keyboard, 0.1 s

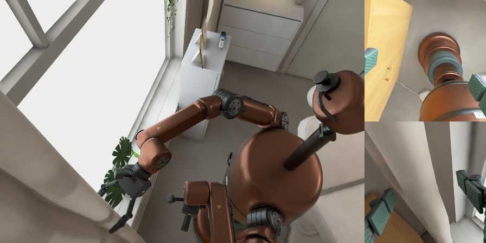R -216 833 148, -63 50 -60, -69 0 73, 100. L 79 1046 210, 0 100 0, 29 0 96, 138. Camera 2389, 4 85 52, 100 -5 0

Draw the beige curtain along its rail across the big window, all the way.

R> d5 w15 x9
